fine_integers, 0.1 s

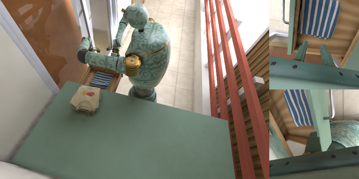R 343 -62 806, 4 58 -82, 2 -82 -58, 0. L 500 35 866, -10 13 -99, -1 99 13, 36. Base. Camera -74 850 1811, 11 -56 -82, -96 -27 5
34267,-6216,80572,-25270,-59,-562,0,49973,3466,86596,214,-30332,-2025,3621,0,0,0

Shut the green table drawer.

33736,-8881,79734,-24003,-143,-189,0,50147,4171,88647,195,-30288,-1772,3621,1,0,-1
